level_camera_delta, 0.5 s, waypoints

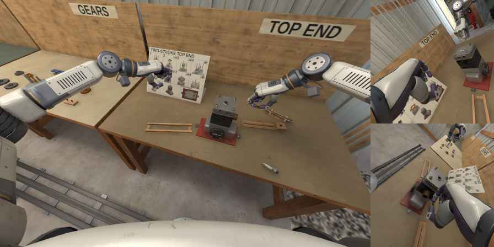R 313 408 427, -2 100 1, -96 -2 29, 3, tips 18 34 106, 18 58 108, 6 45 65, -10 42 58, -22 41 52. L -85 341 512, 45 87 22, -77 50 -39, 10, tips 18 -29 106, 18 -65 108, 6 -44 74, -10 -40 66, -21 -39 59. Base. Head 0 50. Camera 632, 0 77 64, 100 0 0

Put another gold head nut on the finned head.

R356476515500439500498t500503498i500496498m500500500r500499501l500500500 L500500500500500500501t500500500m499500500r500500500l500500500 E500500
